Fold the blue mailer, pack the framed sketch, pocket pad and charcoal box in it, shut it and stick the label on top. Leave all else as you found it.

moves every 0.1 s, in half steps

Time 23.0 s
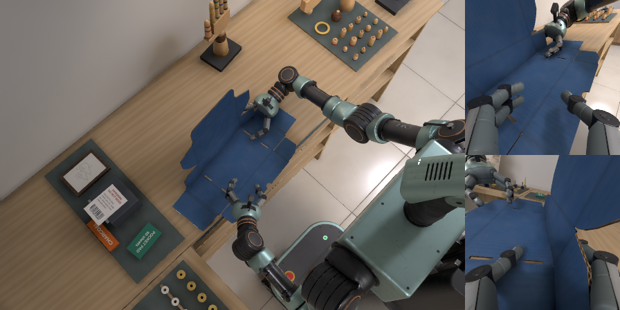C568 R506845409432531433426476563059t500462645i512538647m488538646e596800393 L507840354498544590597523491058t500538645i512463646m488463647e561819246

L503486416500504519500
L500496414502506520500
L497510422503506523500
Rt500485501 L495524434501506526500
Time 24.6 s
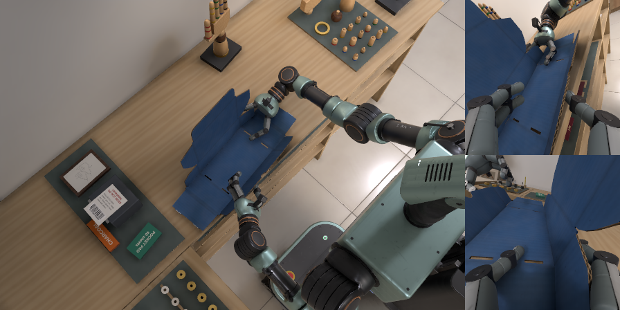C568 R506845409433531433426476563058t500463645i512538647m488538646e596800393 L507833357497540592578559477062t500542646i512463646m488463647e562819247

L472478563500504500500t500493500
L464492558497504501500t500492500
L456508551495502501500
L451520543493500500500
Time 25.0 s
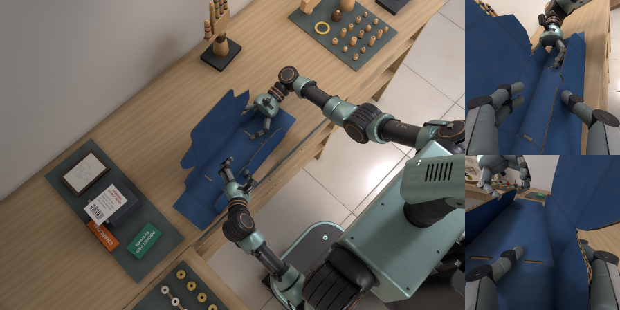C568 R506845409433531433426476563059t500463645i512538647m488538646e596800393 L499831369500543590576559472058t500538646i512463646m488463647e555822261

L458522531493498500500t500495500
L472520516495498501500
L496502491496500502500t500495499
L514486469496500502500t500496499
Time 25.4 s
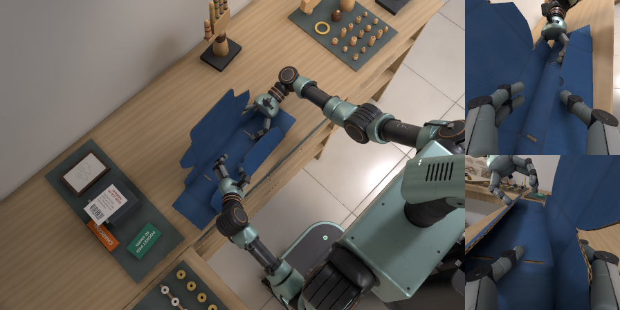C568 R506845409432531433426476563058t500463645i512539647m488538646e596800393 L496832371500546589576558470056t500537646i512463646m488463647e550823265

Ri500496499 L531482451t500496500i500504500m500504500
L546488439500502500500t500501500i500502500m500502500
Ri500496500 L552496431
L549500433501502498500
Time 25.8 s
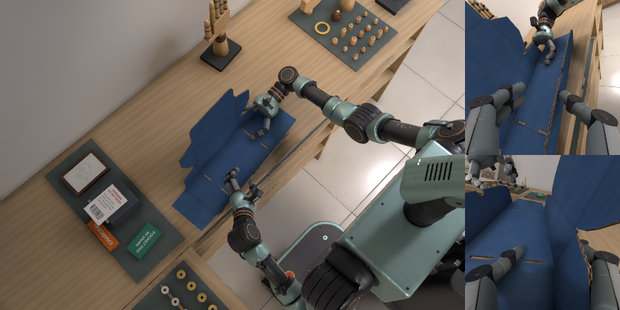C568 R506845409433531433426476563059t500462645i512538646m488538646e596800393 L506829357501546589576557469053t500536645i512465647m488465647e556821251

L531502456499502497500
hold
hold
hold
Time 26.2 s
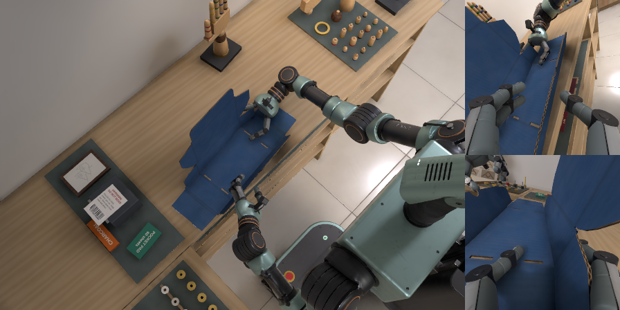C568 R506845409432531433426476563059t500462645i512538647m488538646e596800393 L508830353502547588576557469054t500536645i512465647m488465647e558819243

hold
L500500500
R506530494508498498500 L496500511502500501500t500502500i500498500m500498500
R503528490513494494500 L484500535503498502500
R502528489519488491500 L476498556503498502500
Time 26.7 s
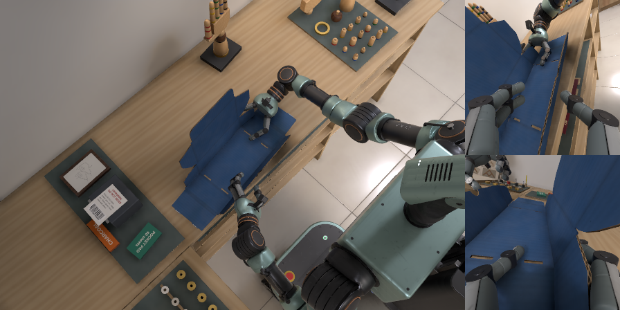C568 R506845409434534432425476561058t500463645i512538647m488538646e595799393 L507830356501545589576558470056t500537645i512464647m488464647e559820247

R500526488523484488500 L473498561505498503500
R499528486524482486500i500496499 L469500556502500504500
R499528486525482489500 L462506552496502502500
R501528487521486492500 L457516545492504502500
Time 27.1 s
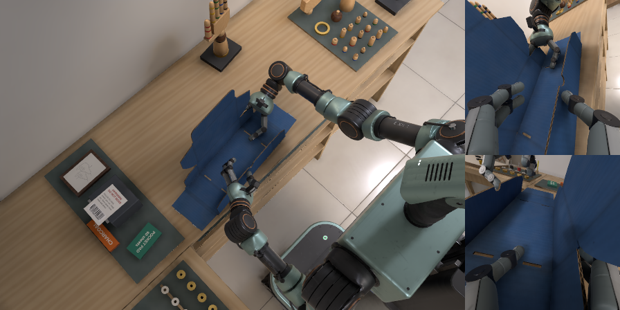C568 R505844407446548430416476548058t500463645i512539646m488538646e590795394 L501830368500545589575559470058t500539645i512464646m488464647e555823262

R503530490516490493500i500495500 L456528539491504504500
R505532491512492495500 L460540532491502504500
R507532492 L470546524491502504500t500497500
L478550517491500504500t500497501
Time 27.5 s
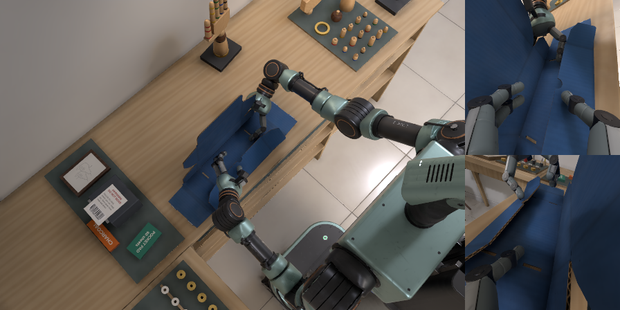C568 R505844406452554431413477543058t500463645i512539646m488538646e587793394 L494834374503550587573558464057t500538644i512464646m488463647e547823270

Ri500494500 L483542513
R502532497t500482501
Lt500503503
Rt500481501i500493500 L487526506t500504503
